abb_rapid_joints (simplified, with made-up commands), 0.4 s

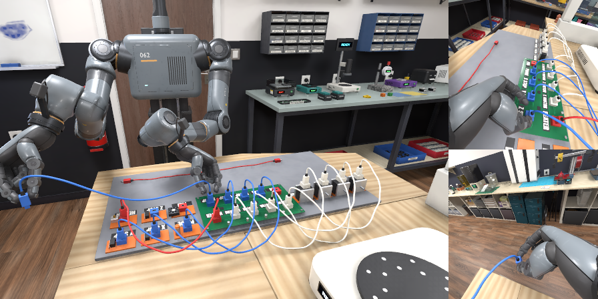R joints 34 14 -10 89 -11 -88 115, 721 -261 175, 65 28 -71, 15 -96 -25, 0, tips 14 35 123, 24 58 125, 6 45 63, -14 42 56. L joints 27 -1 -36 84 -25 -113 170, 588 104 56, 69 8 -72, 45 -83 34, 11, tips 16 -27 123, 25 -65 125, 6 -44 74, -13 -40 66. Torso joints 690. Base. Camera 1190 36 444, -90 17 -41, 19 98 -1
T_ROB_R: MoveAbsJ [34.4,13.9,-9.8,89.3,-10.8,-87.7,114.7], v10, fine, tool0;
T_ROB_R: g_MoveTo 0.0;
T_ROB_R: Set_thumb [13.7,35.1,123.4];
T_ROB_R: Set_index [24.5,58.0,124.7];
T_ROB_R: Set_middle [5.6,44.7,63.2];
T_ROB_R: Set_ring [-13.5,42.4,56.5];
T_ROB_L: MoveAbsJ [26.7,-1.5,-35.6,84.2,-25.2,-112.8,170.0], v10, fine, tool0;
T_ROB_L: g_MoveTo 10.9;
T_ROB_L: Set_thumb [16.4,-27.3,123.1];
T_ROB_L: Set_index [25.2,-65.2,124.6];
T_ROB_L: Set_middle [5.6,-44.2,74.3];
T_ROB_L: Set_ring [-13.1,-40.3,66.2];
Set_torso [689.7];
Set_base [0.0,0.0,0.0];

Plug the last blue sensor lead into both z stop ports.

T_ROB_R: MoveAbsJ [34.2,13.0,-10.7,89.7,-12.2,-88.7,116.2], v30, fine, tool0;
T_ROB_R: Set_thumb [17.5,46.2,120.2];
T_ROB_R: Set_index [23.4,46.2,120.3];
T_ROB_R: Set_middle [5.6,44.8,64.0];
T_ROB_R: Set_ring [-13.4,42.4,56.4];
T_ROB_L: MoveAbsJ [18.8,1.0,-36.2,98.8,-31.0,-114.8,151.9], v150, fine, tool0;
T_ROB_L: Set_thumb [15.8,-27.2,122.9];
T_ROB_L: Set_index [25.5,-65.2,124.6];
T_ROB_L: Set_middle [5.6,-44.2,74.5];
T_ROB_L: Set_ring [-13.3,-40.2,66.3];
Set_torso [688.7];
Set_base [-0.1,0.0,0.0];
